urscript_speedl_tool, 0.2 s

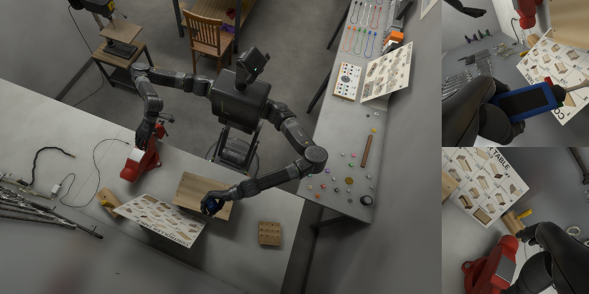R -372 1048 506, -16 98 7, -41 0 -91, 96, tips 15 -12 123, 21 105 124, 4 106 125, -13 107 121, -28 104 102. L -64 1009 138, -51 41 -76, 81 -7 -58, 8, tips 14 -32 123, 20 -63 124, 5 -48 123, -12 -56 122, -28 -56 109. Base. Camera 1380, -1 91 41, 100 1 0

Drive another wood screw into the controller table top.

speedl(in_tool([-0.002, 0.000, 0.001, 0.00, 0.00, 0.00]), a=5) # right
rq_move(1) # right
set_thumb([0.000, 0.000, 0.000]) # right
set_index([0.000, 0.000, 0.000]) # right
set_middle([0.000, 0.000, 0.000]) # right
set_ring([0.000, 0.000, 0.000]) # right
set_little([0.000, 0.000, 0.000]) # right
speedl(in_tool([-0.062, -0.235, 0.027, 0.33, 0.05, 0.14]), a=5) # left
rq_move(255) # left
set_thumb([0.000, 0.000, 0.000]) # left
set_index([0.000, 0.000, 0.000]) # left
set_middle([0.000, 0.000, 0.000]) # left
set_ring([0.000, 0.000, 0.000]) # left
set_little([0.000, 0.000, 0.000]) # left
set_base([0.000, 0.000, 0.00])
